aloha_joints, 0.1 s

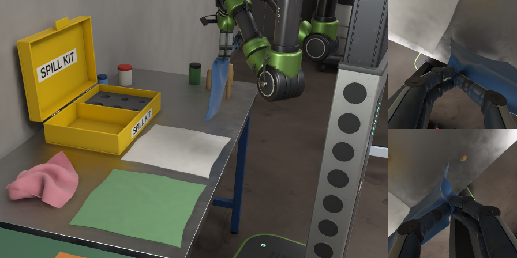R joints 9 -9 140 41 -110 131, 374 -197 271, 0 0 -100, -47 -88 0, 0, tips 0 -11 146, 12 4 146, -12 4 147. L joints -35 -9 140 15 -94 163, 332 10 271, 0 0 -100, 53 -85 0, 0, tips 0 10 146, 12 -4 147, -12 -4 147. Torso joints 750. Base. Camera -262 1413 713, 40 -81 -43, -89 -46 4
[-0.613, -0.156, 2.452, 0.256, -1.633, 2.841, 0.00, 0.000, 0.010, 0.146, 0.012, -0.004, 0.147, -0.012, -0.004, 0.147, 0.151, -0.150, 2.447, 0.708, -1.925, 2.291, 0.00, 0.000, -0.011, 0.146, 0.012, 0.004, 0.146, -0.012, 0.004, 0.147, 0.750, 0.000, 0.000, 0.000]

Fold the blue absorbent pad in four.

[-0.612, -0.165, 2.450, 0.252, -1.626, 2.838, 0.00, 0.000, -0.017, 0.130, 0.012, 0.015, 0.136, -0.012, 0.016, 0.136, 0.151, -0.154, 2.440, 0.700, -1.917, 2.281, 0.00, 0.000, 0.016, 0.131, 0.012, -0.015, 0.136, -0.012, -0.018, 0.136, 0.750, 0.000, 0.000, 0.000]
